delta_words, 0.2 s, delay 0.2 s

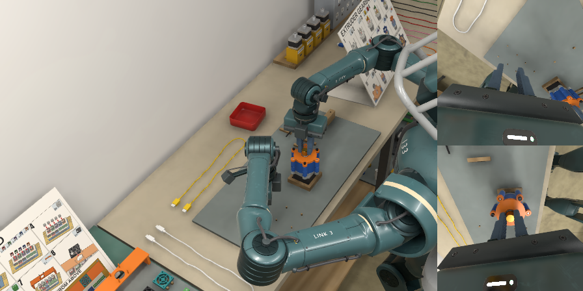R 142 1058 1110, 1 100 0, 89 0 -45, 17. L 11 1049 892, 0 100 0, 12 0 99, 29. Base. Camera 1193, -7 68 73, 99 10 0

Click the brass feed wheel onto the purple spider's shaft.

R up 1 tipaway 0 open 17 L right 0 B500500500
